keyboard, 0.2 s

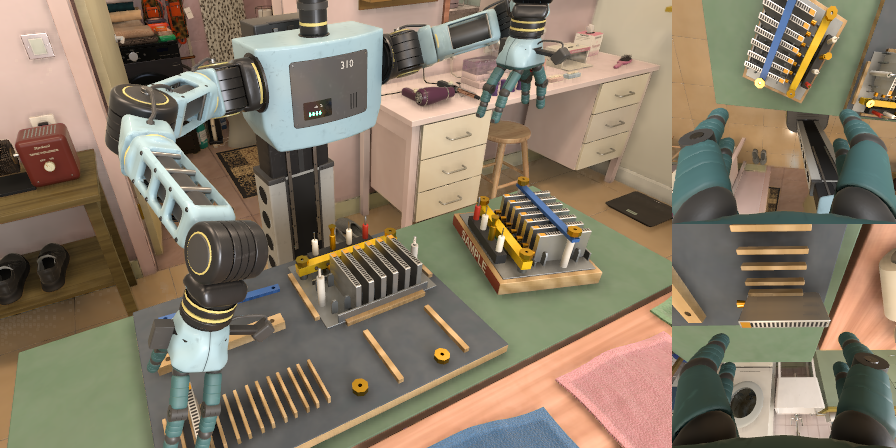R -213 487 339, -39 90 -20, 44 0 -90, 112, tips 18 -65 131, 19 65 131, -19 66 131, -19 -65 132. L 342 315 874, 0 100 0, -85 0 -53, 112, tips 19 66 131, 19 -66 131, -19 -66 131, -19 66 131. Base. Camera 607, -2 56 83, 100 3 0

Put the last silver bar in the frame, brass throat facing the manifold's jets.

R> d1 f7
